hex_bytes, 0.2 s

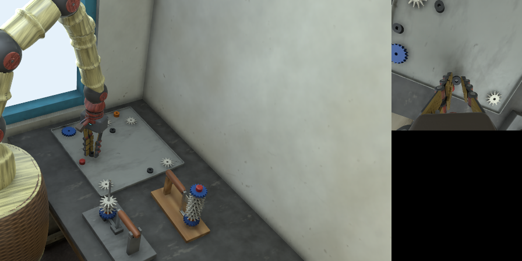R -189 1243 1363, 0 100 0, 90 0 -44, 22. Base. Camera 1295, 11 62 78, 99 -17 0

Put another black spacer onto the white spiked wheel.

6D79536A17F88047F1FFF800800800
